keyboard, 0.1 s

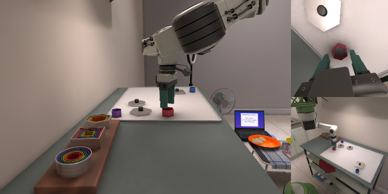R 83 231 807, 0 100 0, 49 0 87, 60. Base. Camera 289, -1 25 97, 100 3 0

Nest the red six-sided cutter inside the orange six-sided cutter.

> f5
